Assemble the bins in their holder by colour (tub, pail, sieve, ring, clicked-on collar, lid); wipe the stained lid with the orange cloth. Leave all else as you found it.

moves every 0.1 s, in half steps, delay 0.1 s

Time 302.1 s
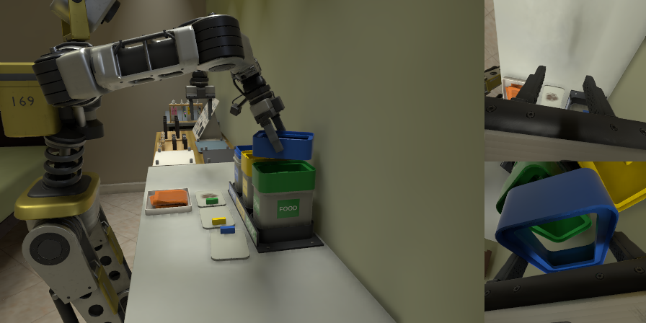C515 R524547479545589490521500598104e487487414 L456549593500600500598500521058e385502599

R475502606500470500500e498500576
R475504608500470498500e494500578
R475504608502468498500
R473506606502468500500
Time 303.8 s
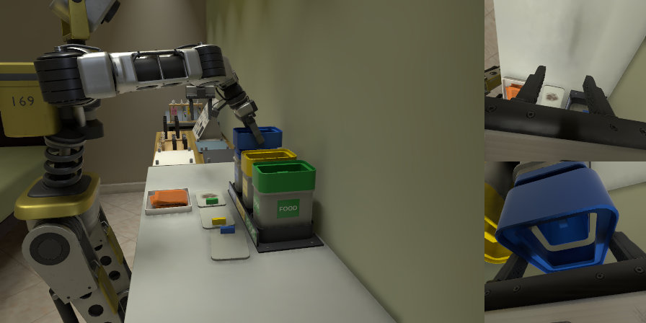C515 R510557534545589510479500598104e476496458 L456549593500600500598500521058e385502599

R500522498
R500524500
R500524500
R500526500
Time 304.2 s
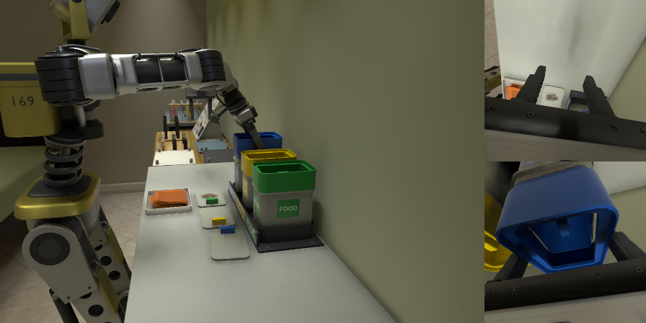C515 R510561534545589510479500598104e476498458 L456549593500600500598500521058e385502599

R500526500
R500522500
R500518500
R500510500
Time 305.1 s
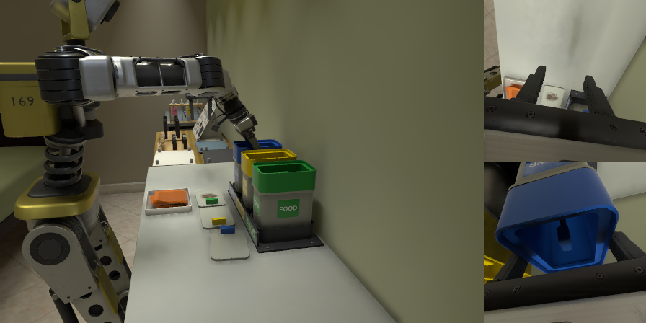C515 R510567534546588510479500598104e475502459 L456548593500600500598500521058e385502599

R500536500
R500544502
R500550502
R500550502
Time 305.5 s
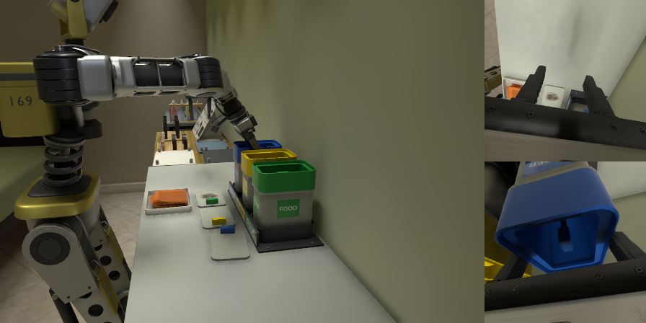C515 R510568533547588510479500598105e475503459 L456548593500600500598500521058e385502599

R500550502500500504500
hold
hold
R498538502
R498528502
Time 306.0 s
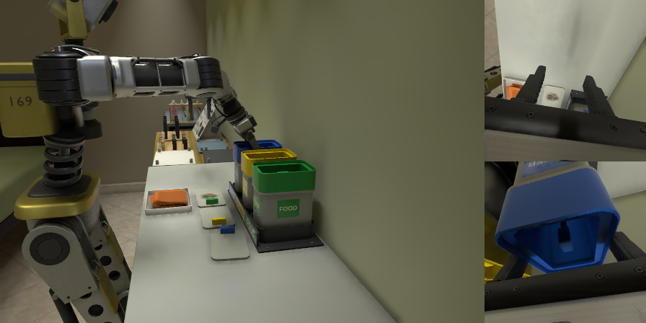C515 R511568533548587510479500598104e475503459 L456548593500600500598500521058e385502599

R498512502
R498496502
R498486502
R498480502
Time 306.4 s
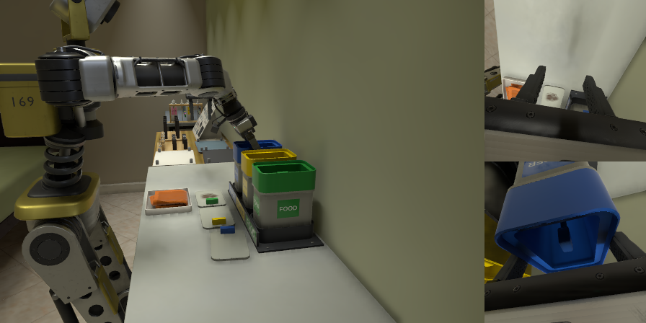C515 R511568534547588510479500598104e476502459 L456549593500600500598500521058e385502599

R496480502
hold
hold
hold
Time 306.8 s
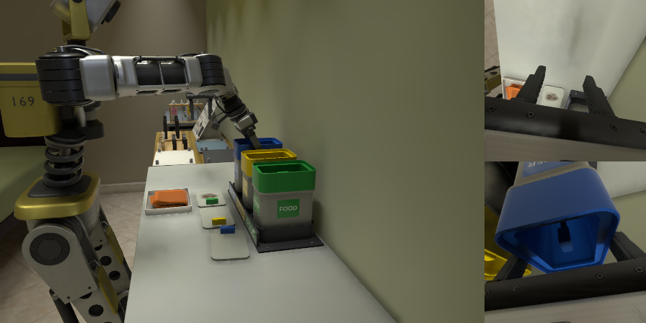C515 R511566533546588509479501598104e476501459 L457549593500600500598500521058e385502599

R496500502
R496506502
R496510502
R496508502
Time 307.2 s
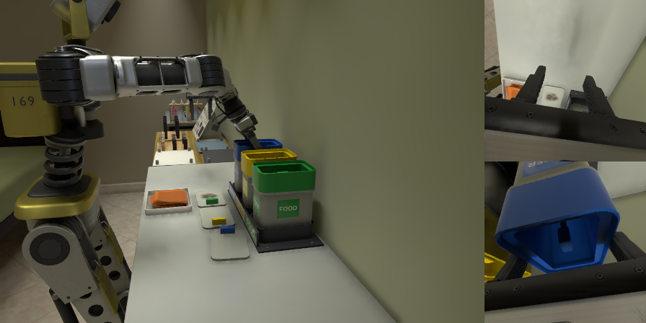C515 R511567533546588509479501598104e475502459 L457549593500600500598500521058e385502599

R496502502
hold
R498502502
hold
R498502502502500504510
hold
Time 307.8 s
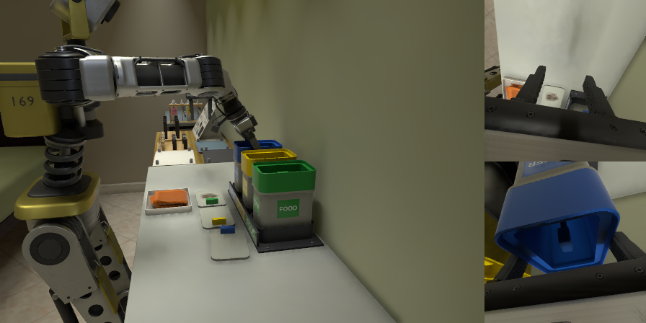C515 R511568534547588509479501598104e475502459 L456549593500600500598500521058e385502599

hold
hold
hold
R500502498
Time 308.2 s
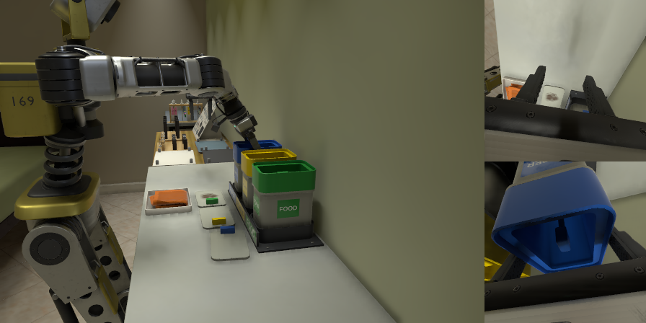C515 R510568534545589510479500598110e475502459 L456549593500600500598500521058e385502599

hold
hold
hold
R500488500
R500472500
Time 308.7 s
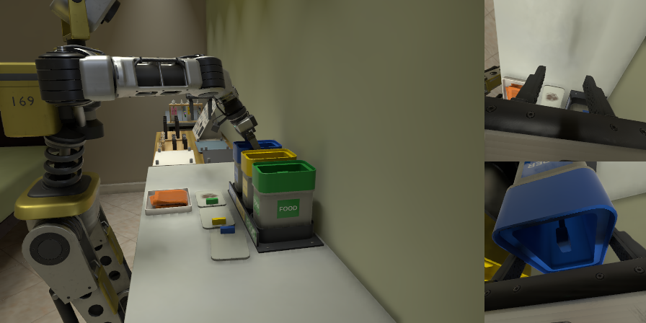C515 R510568534545589510479500598110e476502459 L456549593500600500598500521058e385502599

R494450497
R483434494
R455432487499500508500
R430446481496500516500
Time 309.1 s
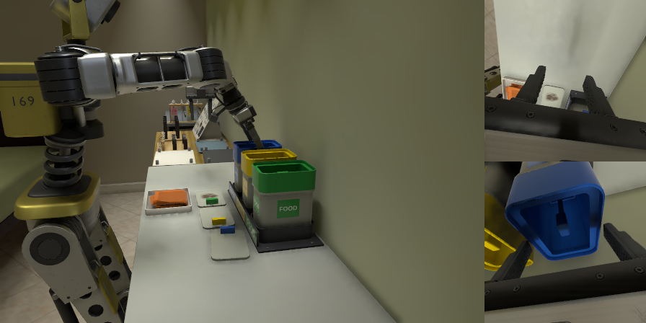C515 R507556533544589510479500598110e477494456 L456549593500600500598500521058e385502599

R416474473494500517500
R415506469494500519460
R425544468496500522460
R441574470496500522460
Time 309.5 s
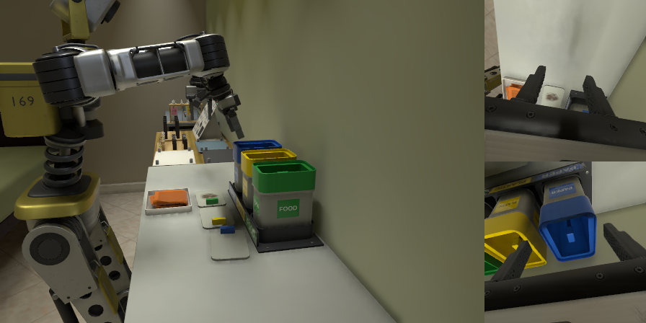C515 R489552527532595507479500598096e479492451 L456549593500600500598500521058e385502599

R453588473496500522460
R460592476494500521468
R464594476494500521500
R466592476496500520500
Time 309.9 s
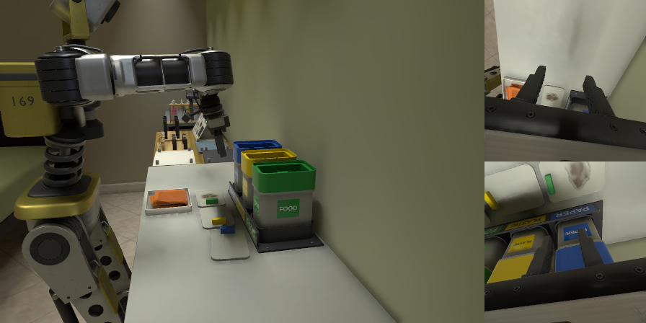C515 R479572521516599503479500598038e481504449 L456549593500600500598500521058e385502599

R470586477496500520500
R474576481496500518500
R481556486499500512500
R489534493499500508500
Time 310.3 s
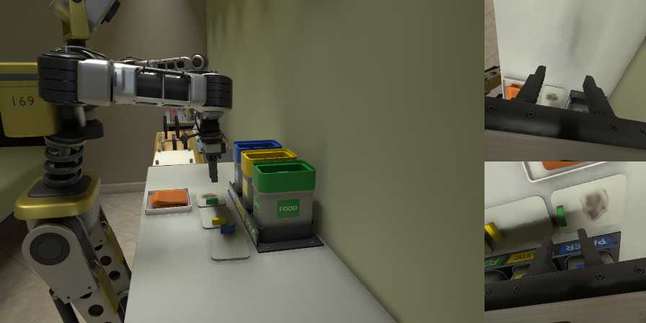C515 R474588517504600501479500598038e481513448 L456549593500600500598500521058e385502599

R496516498
hold
R500500500
hold
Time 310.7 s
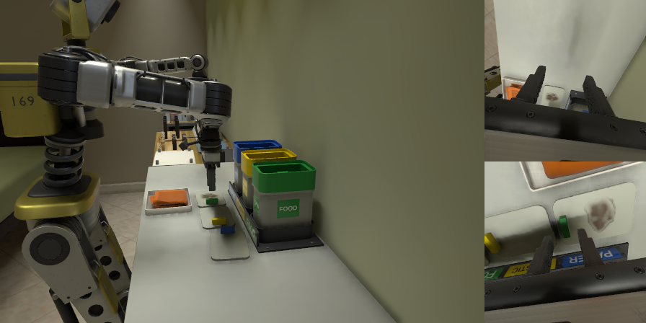C515 R472593516500600500479500598038e480516448 L456549593500600500598500521058e385502599

R500502500
R502512500
R502526500
R502542498
R500552498
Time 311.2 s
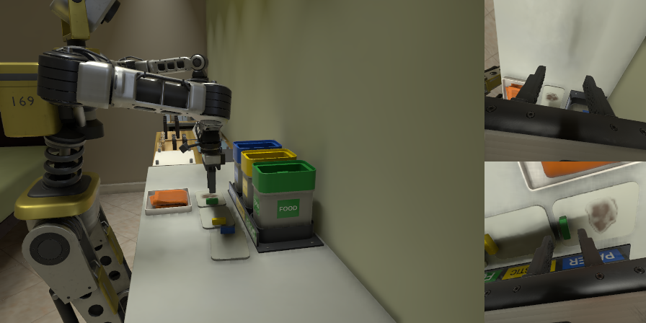C515 R472597516500600500479500598038e479519448 L456549593500600500598500521058e385502599

R500544500
R500530500
R500516500
hold
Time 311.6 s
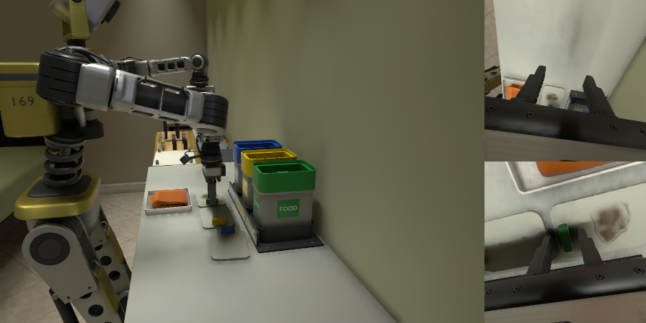C515 R473605516500600500479500598038e478523449 L456549593500600500598500521058e385502599

hold
R500498500500498500462
hold
hold
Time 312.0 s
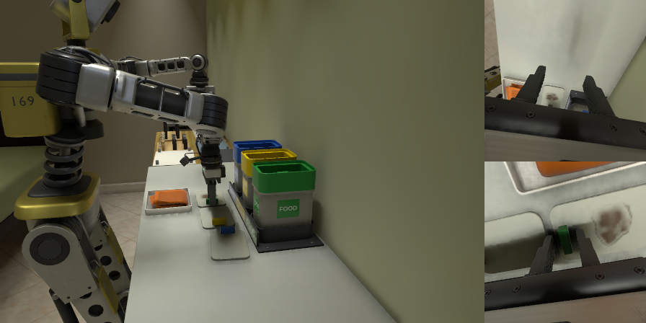C515 R472606516500600500478500598018e478523449 L456549593500600500598500521058e385502599

hold
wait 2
R500488500500504500500
R500472500500508500500
R496448496500516500500
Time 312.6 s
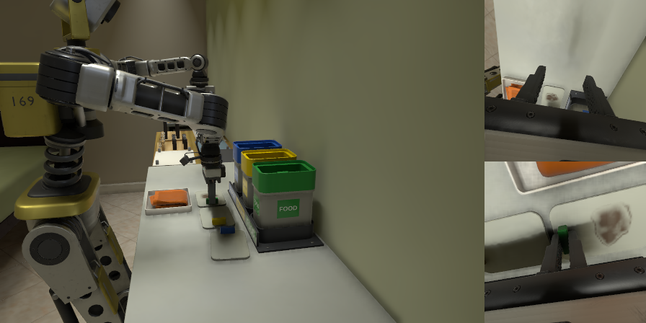C515 R473604516500600500480500598012e478521449 L456549593500600500598500521058e385502599

R493430489500526500500
R490422481500534500500
R487420474500536500500
R485418472500536502500
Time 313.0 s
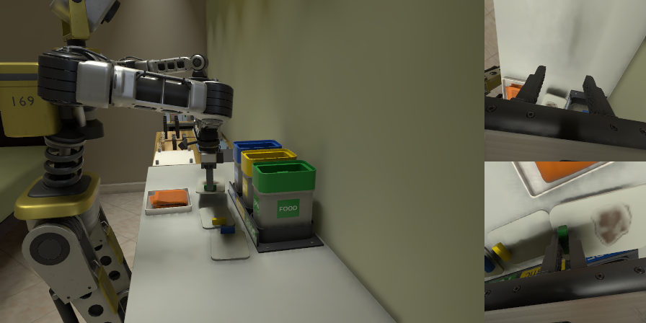C515 R471588512501600500501500600012e483512443 L456549593500600500598500521058e385502599

R483420470500536502500
R481422466500538500500
R482424464500538500500
R488426459498536502500
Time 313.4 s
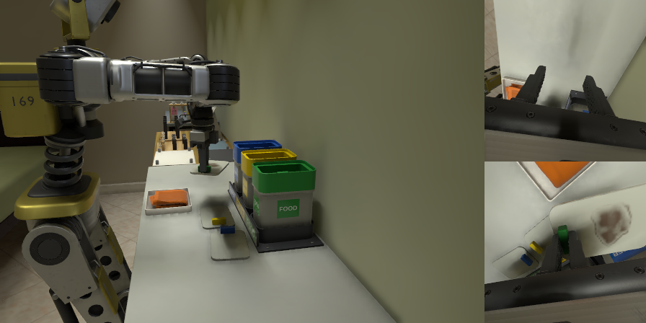C515 R467571505501600501529499596012e486502436 L456549593500600500598500521058e385502599

R499428454498536502500
R515434449500536500500
R530446445500536500500
R546460443500536500500
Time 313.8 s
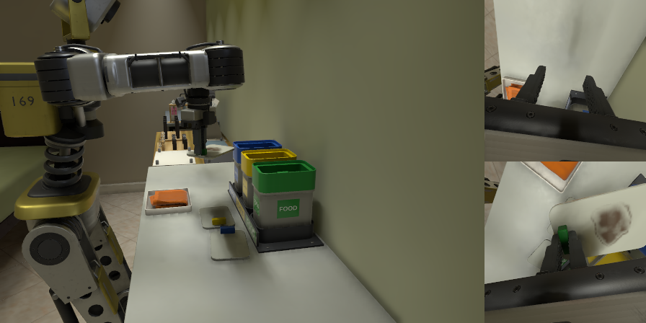C515 R467557496500600500551499586012e487496427 L456549593500600500598500521058e385502599

R558474444500536500500
R566488447500536502500
R572496449500536500500
R573504451498536500500
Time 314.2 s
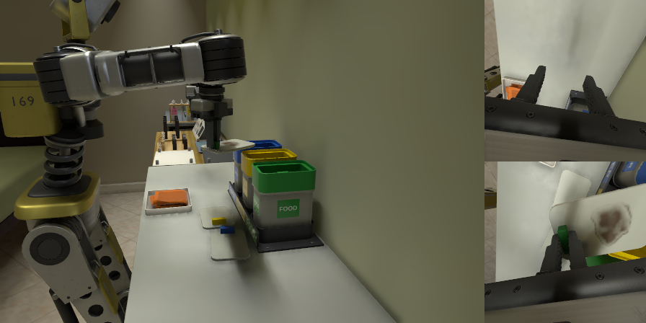C515 R479550484500600501573500568012e488493412 L456549593500600500598500521058e385502599

R575508456498536500500
R575510456500536500500
R575508454500536498500
R571508457500534498500
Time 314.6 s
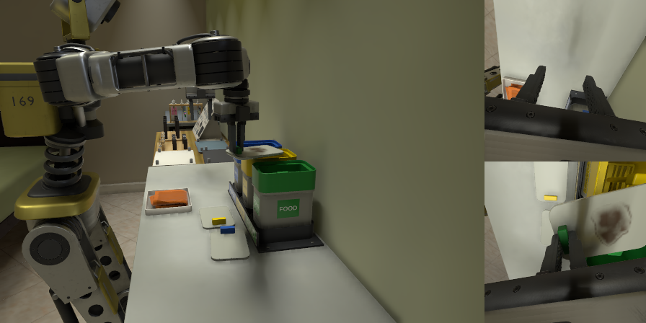C515 R498552472499600500591500542012e486495400 L456549593500600500598500521058e385502599

R562508462500532500500
R547508471500524500500
R530506481500514498500
R513504491500506498500
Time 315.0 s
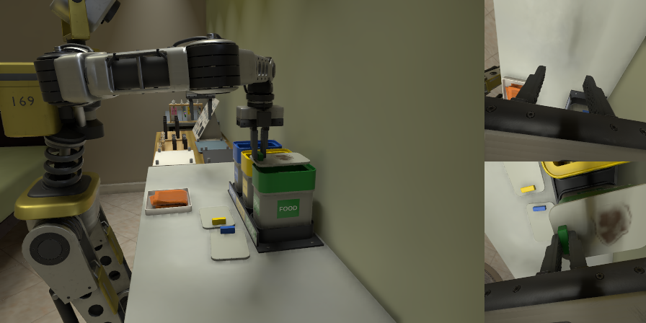C515 R509554465499600501597501523012e485496397 L456549593500600500598500521058e385502599

hold
hold
R500498502
R500500502
R500504502
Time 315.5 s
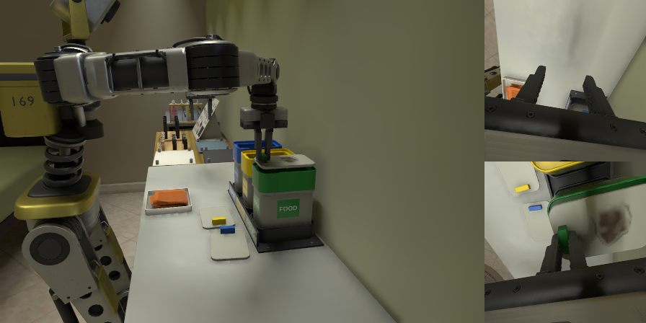C515 R511554464500600501598500521012e485497396 L456549593500600500598500521058e385502599

R498508502
R498514502500502500500
R500518502
R500516500
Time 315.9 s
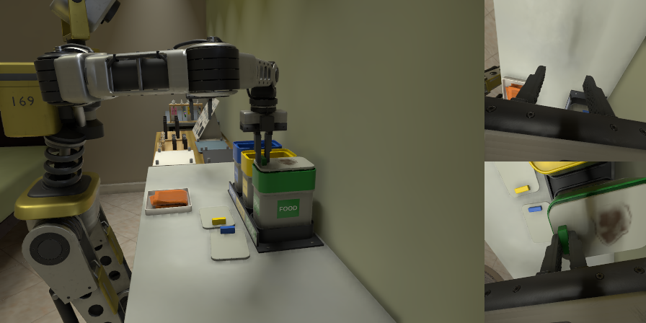C515 R510557464500600501598500520012e485497396 L456549593500600500598500521058e385502599

R500512500
R500508500
hold
hold
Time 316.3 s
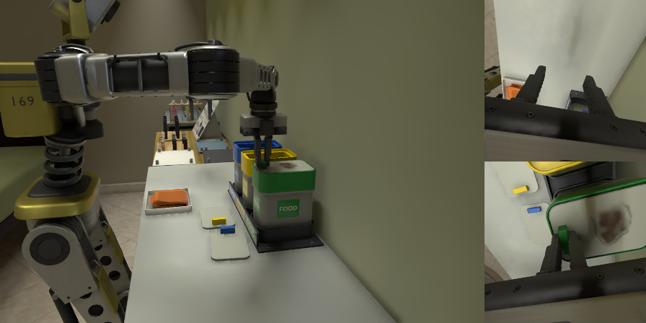C515 R511559464500600500598500520012e485499397 L456549593500600500598500521058e385502599

R500502500500500500526
hold
hold
hold
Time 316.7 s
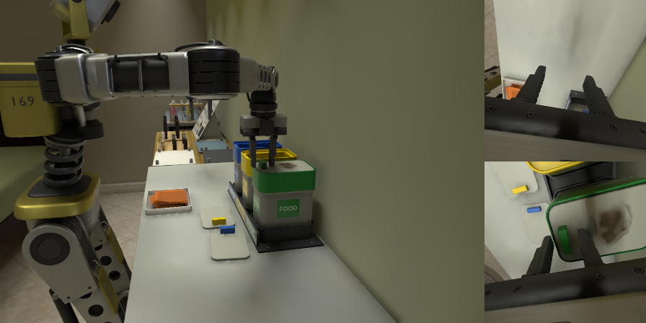C515 R511559464500600500598500520038e485499397 L456549593500600500598500521058e385502599

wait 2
R500488500 L503502488500494500500
R498476496 L507508473500488500480
R495472469 L511516449500482500500
R492474439e480480446 L514526427500474500500
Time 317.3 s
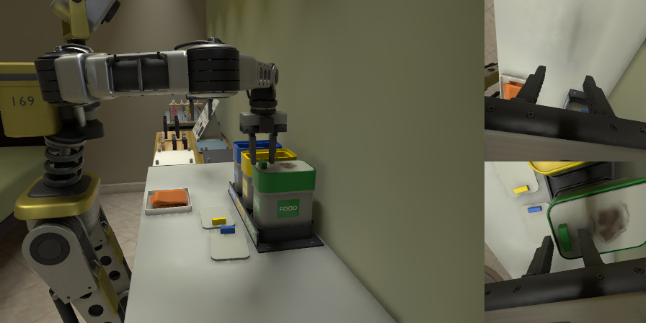C515 R510556464500600500598500520038e485498396 L457549590500600500597500526050e386502599

R490478419e470486426 L517532413500468500500e536504498
R488484408e462498420 L520534410500464500500
R486488402e456500421 L520534408500462500500
R486490402 L518538407500464500500
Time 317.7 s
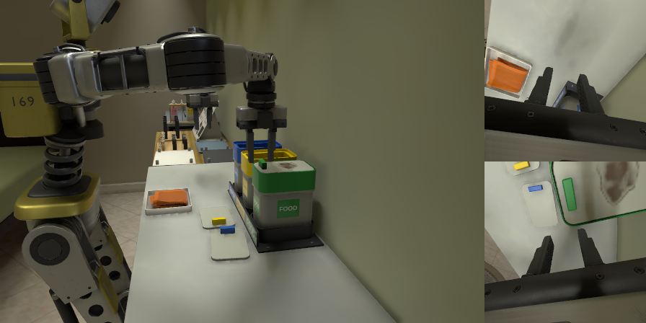C515 R508551445501600500598499520038e476495377 L461557570500600500586500550038e396504598

R486492404 L520536408500464500500
R486492402 L520536410498464500500
R486494402 L520536410498464500500
R486496404 L518536409500462500500
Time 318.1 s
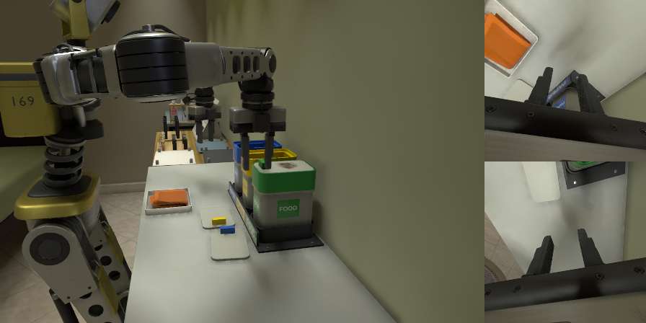C515 R505549423501600501598499520038e463497361 L465565550500600500570500572038e411509594

R486496402 L520534410500462500500e572520465
R486496404 L520534410500464500500e573522457
R487498410 L520534410500464498500e569522453
R488500418 L520536410500464498500e566528447
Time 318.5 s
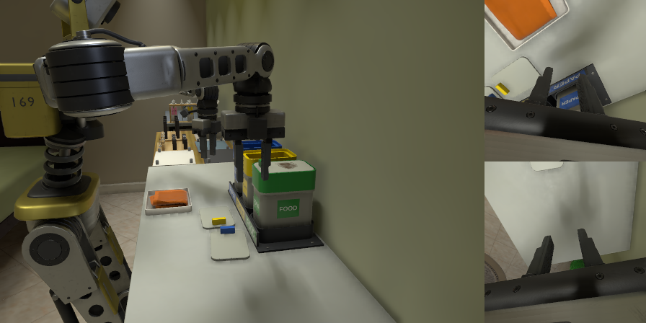C515 R501548402500600501598499520038e448500351 L470573529500600501547500588038e427514584

R492502441 L520536410498464500500e563532440
R496502463 L520534408498464500500
R498500484 L520534410500464500500
R498500496 L520534410500464500500
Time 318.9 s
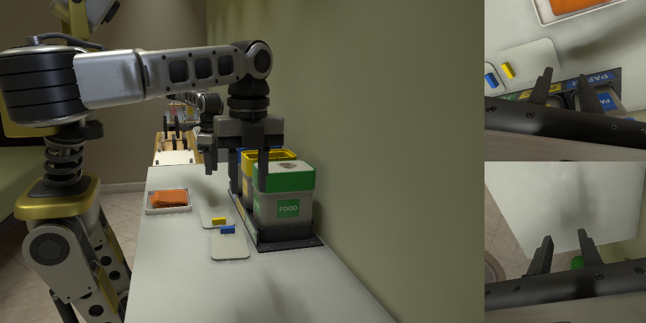C515 R500549390500600501598499520038e441501348 L474581509500600500521500598038e441521570

L520536410500464500500
L520534410500464498500
L519532414498466498500
L516532423498470500500
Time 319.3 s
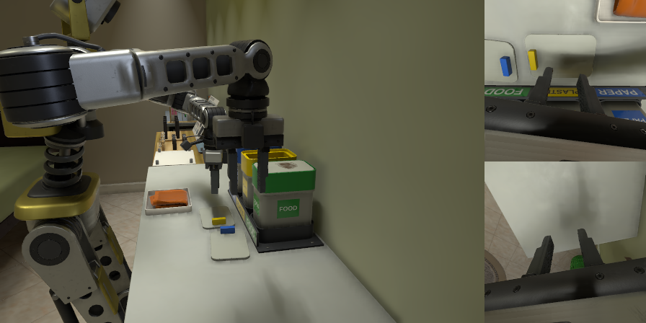C515 R499549390500600500598500520038e441501348 L478589489500600501494499600038e449529552

L512524445500478500500e516510445
L508516465500486498500e510504467
L506506485
L500502496498498500500
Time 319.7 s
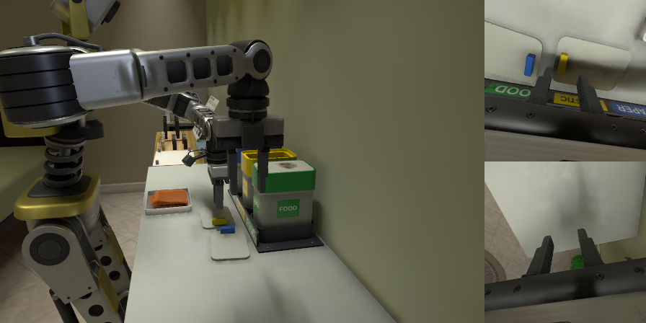C515 R499549390500600500598500520038e441501348 L480593478500600501480499598038e451531543

hold
L500500502500500500500
L500502502
L500514502
